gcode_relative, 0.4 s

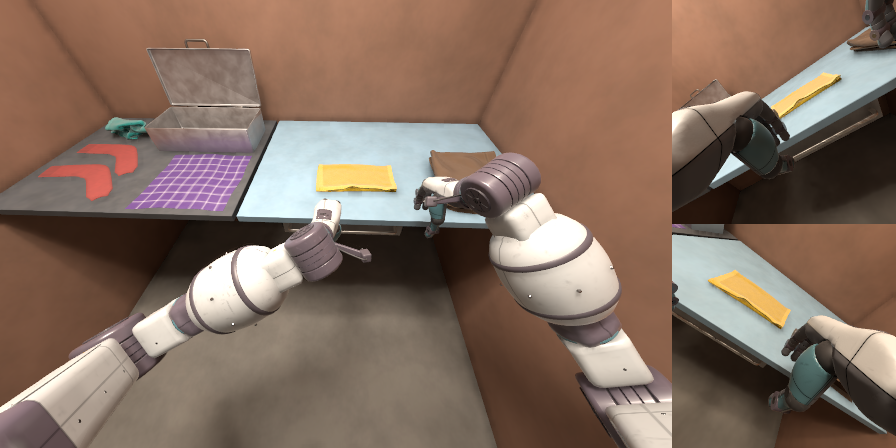R 640 -220 952, 6 0 -100, 100 6 6, 75, tips 21 10 153, 30 106 155, 6 106 154. L 628 38 902, 37 1 -93, -93 -2 -37, 29, tips 21 -33 153, 30 -83 154, 6 -83 155. Base. Head 3 49. Camera 208 4 1406, 66 3 -75, 5 -100 0

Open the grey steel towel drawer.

T2 G91 G1 X-2.0 Y1.1 Z-25.6 A0.4 B-14.3 C-0.6 S30.4
